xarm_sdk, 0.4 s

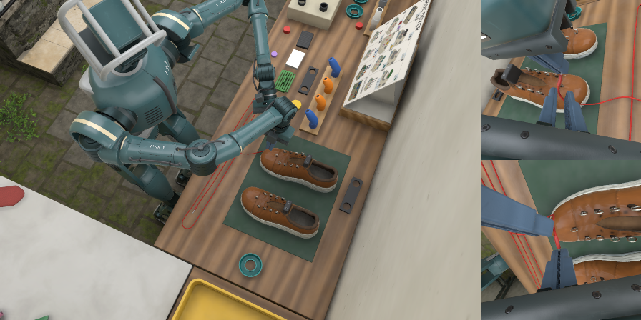R 471 84 140, -11 -17 -98, 99 -3 -10, 2. L 455 138 137, 44 -66 -61, -85 -9 -52, 13. Base. Camera 676 -530 1392, -20 38 -90, 90 43 -2
right.set_servo_cartesian([471.0, 84.1, 139.7, -174.0, 9.7, 89.5])
right.set_gripper_position(15)
left.set_servo_cartesian([454.6, 137.9, 137.4, -139.6, -37.0, -110.9])
left.set_gripper_position(101)
base.move(0.0, 0.0, 0.0)

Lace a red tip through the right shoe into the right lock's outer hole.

right.set_servo_cartesian([473.1, 83.7, 135.3, -174.3, 9.7, 89.4])
right.set_gripper_position(4)
left.set_servo_cartesian([454.6, 136.3, 133.9, -139.5, -37.0, -110.9])
base.move(-0.2, 0.1, 0.0)
